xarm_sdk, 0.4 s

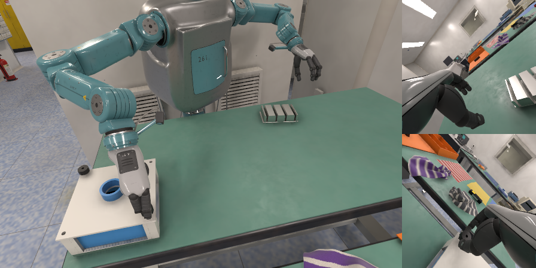R 505 -566 117, 0 0 -100, 89 -46 0, 12, tips 15 28 124, 15 65 125, 7 45 63. L 461 239 132, 32 -11 -94, -88 33 -34, 61, tips 15 -9 125, 21 -85 125, 4 -85 125. Base. Camera 819 -666 503, -62 53 -57, 69 72 -8
right.set_servo_cartesian([504.6, -566.0, 117.3, 179.9, 0.1, 62.4])
right.set_gripper_position(107)
right.move_thumb(15.1, 27.8, 124.1)
right.move_index(15.3, 65.1, 125.3)
right.move_middle(6.5, 44.7, 62.5)
left.set_servo_cartesian([460.9, 238.8, 131.6, -160.4, 0.3, -110.4])
left.set_gripper_position(539)
left.move_thumb(15.4, -9.1, 124.5)
left.move_index(21.2, -85.0, 125.2)
left.move_middle(4.3, -85.1, 125.1)
base.move(0.0, 0.0, 0.0)

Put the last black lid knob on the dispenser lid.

right.set_servo_cartesian([504.9, -565.4, 113.3, 179.8, 0.0, 62.9])
right.set_gripper_position(0)
right.move_thumb(15.9, 35.7, 122.4)
right.move_index(16.1, 57.4, 123.5)
right.move_middle(6.5, 44.8, 62.6)
left.set_servo_cartesian([460.9, 238.9, 131.6, -160.4, 0.3, -110.4])
left.set_gripper_position(541)
left.move_thumb(15.5, -8.9, 124.5)
left.move_index(21.2, -85.3, 125.0)
left.move_middle(4.4, -85.1, 125.1)
base.move(-0.1, -0.1, 0.0)
